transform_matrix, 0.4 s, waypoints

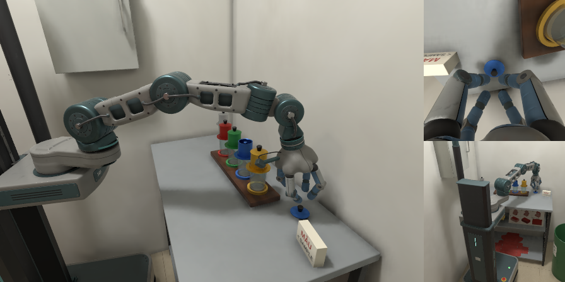R 792 -241 80, 26 -3 -96, 75 63 19, 30, tips 0 -24 158, 24 0 158, 0 24 157, -25 0 157. Camera 453 -749 486, 14 91 -39, 99 -17 -3
matrix: -0.601 0.755 0.263 0.792 0.777 0.629 -0.029 -0.241 -0.188 0.187 -0.964 0.080; gripper: 0.030; thumb: 0.000 -0.024 0.158; index: 0.024 0.000 0.158; middle: 0.000 0.024 0.157; ring: -0.025 0.000 0.157

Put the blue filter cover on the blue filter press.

matrix: -0.598 0.753 0.274 0.793 0.777 0.628 -0.032 -0.242 -0.197 0.194 -0.961 0.033
